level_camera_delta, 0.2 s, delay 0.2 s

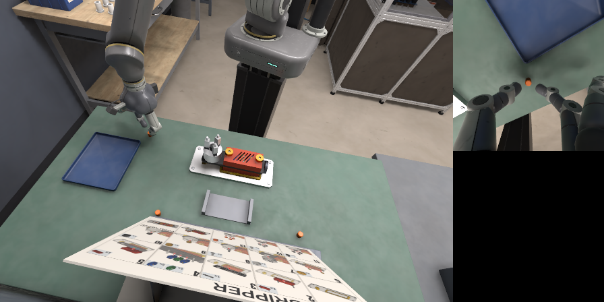R -227 593 527, 0 100 1, -72 0 69, 27, tips 0 -26 175, 30 122 160, 0 25 178, -30 125 157. Base. Camera 641, 7 80 59, 100 -9 0

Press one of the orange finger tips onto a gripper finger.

R500503500500500500501t500500500i500504496m500501500r500500500 B500500500
